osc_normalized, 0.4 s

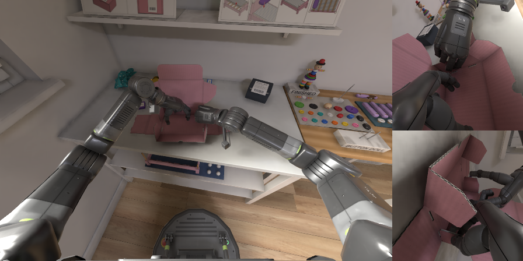R 581 -36 45, 77 -4 -63, 5 100 1, 0, tips 13 39 124, 24 51 124, 5 51 124, -10 43 56, -22 41 51. L 549 86 52, -1 0 -100, -36 93 0, 78, tips 15 -1 124, 24 -93 125, 6 -94 125, -10 -40 66, -21 -39 59. Base. Head 0 46. Camera 131 0 515, 61 0 -79, 0 -100 0

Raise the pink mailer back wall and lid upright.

[-0.003, 0.000, 0.002, 0.000, 0.000, 0.000, 1.00, 0.010, 0.005, -0.001, 0.000, 0.000, 0.000, 0.000, 0.000, 0.000, 0.000, 0.000, 0.000, 0.000, 0.000, 0.000, -0.026, 0.115, 0.193, -0.166, 0.195, 0.270, -0.68, 0.000, 0.000, 0.000, 0.000, 0.000, 0.000, 0.000, 0.000, 0.000, 0.000, 0.000, 0.000, 0.000, 0.000, 0.000, 0.000, 0.000, 0.000, 0.000, 0.000]
